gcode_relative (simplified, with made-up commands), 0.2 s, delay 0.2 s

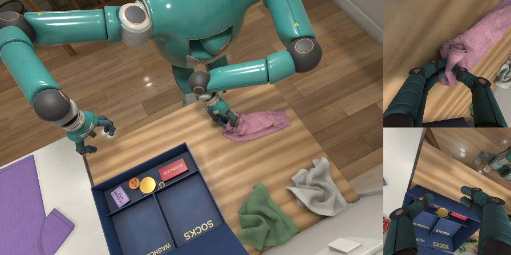R 370 -461 189, -1 1 -100, -58 82 1, 52, tips 0 -35 145, 12 34 147, -12 34 147. L 406 -36 24, 34 31 -89, 64 62 46, 6, tips 0 16 148, 12 -8 148, -12 -7 148. Base. Camera 719 -216 852, -39 5 -92, 34 94 -9

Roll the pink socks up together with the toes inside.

T2 G91 G1 X0.1 Y0.4 Z2.3 A-1.5 B2.0 C0.5 S0.0
